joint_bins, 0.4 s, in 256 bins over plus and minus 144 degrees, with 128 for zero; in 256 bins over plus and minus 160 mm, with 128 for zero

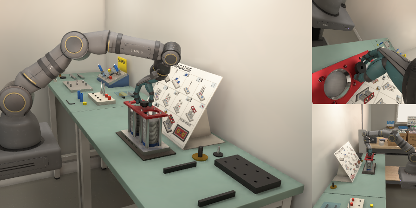R joints 11 42 -19 59 37 109 -138, 482 -94 1014, 0 0 -100, -38 93 0, 42, tips 12 12 105, 20 67 105, 6 66 105. Torso joints 525. Base. Camera 8 -1090 1340, 44 85 -29, 89 -46 3

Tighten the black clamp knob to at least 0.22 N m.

128 128 128 128 128 128 128 120 128 131 128 128 125 128 128 125 128 128 128 128 128
